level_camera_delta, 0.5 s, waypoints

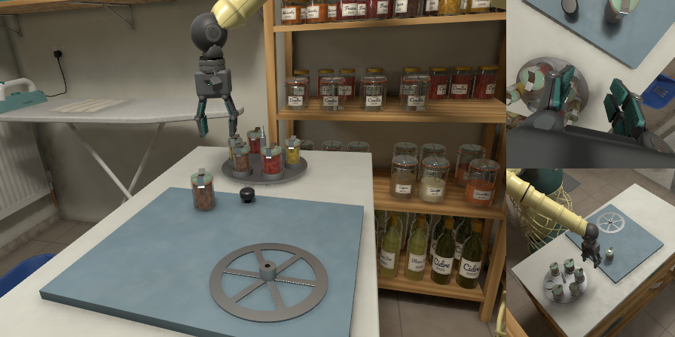R -104 243 898, 0 100 1, -99 0 11, 63. Base. Camera 410, -2 37 93, 100 6 0

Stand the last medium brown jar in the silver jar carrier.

R470533356500481500500 B500500500
